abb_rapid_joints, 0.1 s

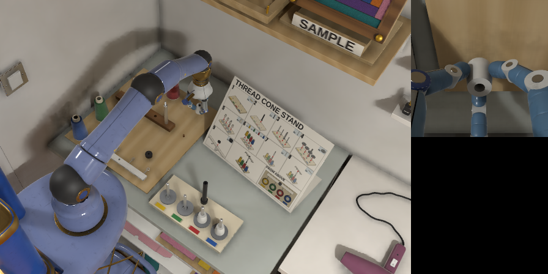R joints 4 63 10 57 -10 60 -55, 679 6 64, 1 0 -100, 50 86 1, 24, tips 0 -20 146, 18 10 147, -18 10 147. Torso joints 581. Base. Camera -275 -647 1439, 50 32 -80, 59 -81 4
MoveAbsJ [3.9,63.1,9.6,56.7,-9.7,60.1,-54.7], vmax, fine, tool0;
g_MoveTo 24.3;
Set_thumb [0.0,-20.1,146.2];
Set_index [17.5,9.7,146.9];
Set_middle [-17.8,9.6,146.7];
Set_torso [581.2];
Set_base [0.0,0.0,0.0];

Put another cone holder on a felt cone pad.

MoveAbsJ [7.6,53.2,9.9,72.9,-9.5,54.2,-56.0], vmax, fine, tool0;
g_MoveTo 9.3;
Set_thumb [0.0,-10.1,142.0];
Set_index [2.2,1.3,139.4];
Set_middle [-2.5,2.1,139.3];
